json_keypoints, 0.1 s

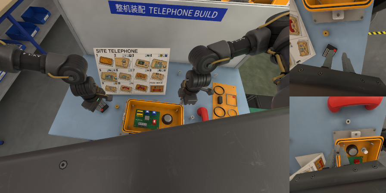R 352 -260 945, 0 0 -100, -99 13 0, 16. L 400 181 933, 0 0 -100, -84 55 0, 28. Base. Camera 112 -10 1557, 44 -8 -89, -17 -99 0
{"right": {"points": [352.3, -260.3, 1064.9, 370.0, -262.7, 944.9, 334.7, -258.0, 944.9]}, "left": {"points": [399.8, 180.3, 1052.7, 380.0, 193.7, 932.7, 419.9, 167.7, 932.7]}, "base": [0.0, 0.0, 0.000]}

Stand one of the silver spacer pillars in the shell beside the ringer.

{"right": {"points": [331.4, -241.4, 1057.8, 344.7, -245.3, 937.8, 318.1, -237.7, 937.8]}, "left": {"points": [400.0, 180.1, 1052.7, 380.1, 193.5, 932.7, 420.0, 167.5, 932.7]}}
